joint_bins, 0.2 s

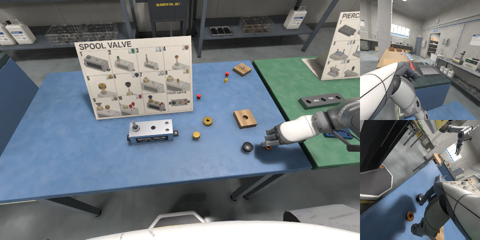R joints -16 55 16 135 96 -82 -71, 374 -368 48, 28 7 -96, -11 99 4, 34, tips 13 16 134, 16 85 135, 7 48 80, -11 43 71. L joints -29 81 58 144 -135 98 -57, 412 513 331, 75 6 -66, -7 -98 -18, 104, tips 9 10 133, 25 -112 135, 6 -113 135, -11 -113 131. Torso joints 739. Base. Head -6 54. Camera 124 -7 578, 58 -6 -81, -10 -100 0

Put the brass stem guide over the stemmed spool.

128 128 128 127 128 128 127 77 128 131 128 128 126 128 128 128 128 128 128 128 128 128 128 128 128 128 128 255 128 128 128 128 128 128 128 128 128 128 128 128 128 128 128 128 128 128
